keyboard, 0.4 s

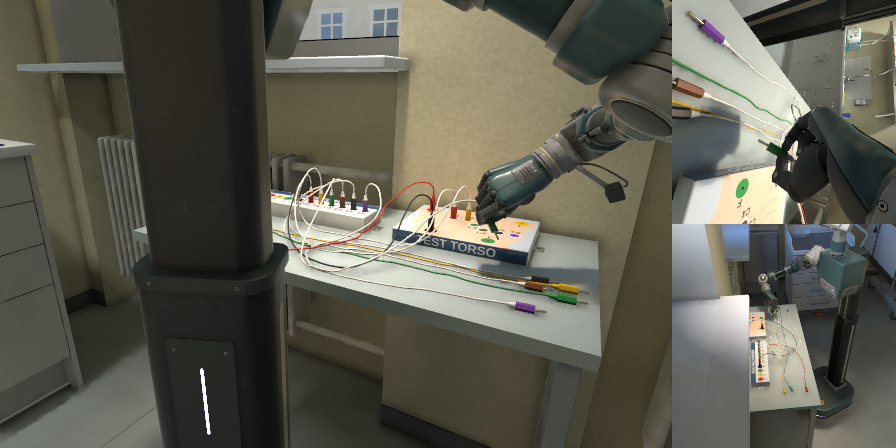R 282 249 749, -27 79 55, -87 4 -49, 1, tips 18 35 107, 19 56 108, 7 45 63, -10 43 56, -22 42 51. Base. Camera 338, 0 32 95, 100 -1 0

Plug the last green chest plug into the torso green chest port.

> d22 r2 w107 i19 e18 j8 x1
